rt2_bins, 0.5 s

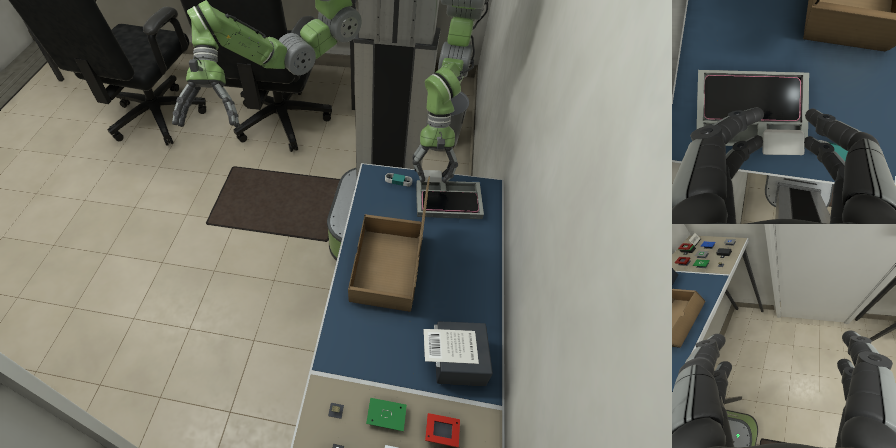R 515 -399 289, 72 13 -68, 18 -98 0, 126, tips 18 -74 147, 18 74 147, -18 74 147, -18 -74 147. L 391 194 81, 38 5 -93, 15 -99 0, 46, tips 19 31 147, 18 -31 147, -18 -32 147, -18 32 147. Base. Camera 1382 196 1091, -59 -18 -79, -24 97 -5

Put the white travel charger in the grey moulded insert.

0 128 128 128 128 128 128 0 128 128 128 128 128 128 128 128 128 128 128 128 130 127 109 128 128 128 161 128 128 128 128 128 128 128 128 128 128 128 128 128 128 128
